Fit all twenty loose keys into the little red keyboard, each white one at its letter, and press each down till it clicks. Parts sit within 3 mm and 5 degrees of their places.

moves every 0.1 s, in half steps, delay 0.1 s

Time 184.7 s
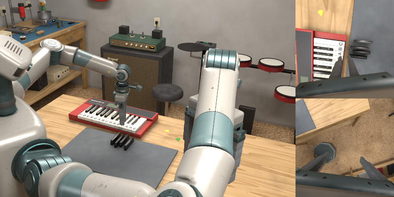C526 R538628420500600500562500422128e513600349 L473710612500600500490500400022e390619613

L518498435500400498500
L518498437500400498500
L518498437500400498500e536480483
L518498437498400500500e542478480
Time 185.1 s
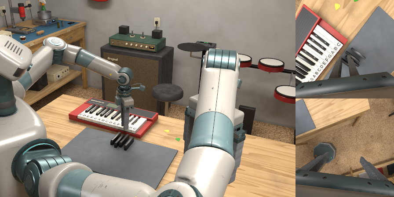C526 R538628420500600500562500422128e513600349 L476710602500600501543500410022e395616611

L516498435498400500500
L516500437498410500500
L513504443500426500500
L512510455500448500500
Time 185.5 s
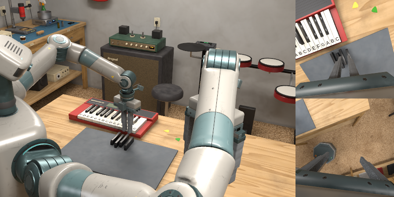C526 R538628419500600500562500422128e513600349 L479710592500600500583500444022e400612608

L507518467500466500500
L504522478
L499522488
L499518494
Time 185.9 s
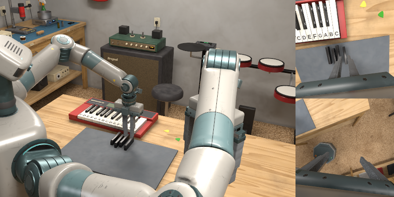C526 R538628419500600500562500422128e513600349 L481713586500600500592500461022e405612607

hold
hold
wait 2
L498508500
L500520500
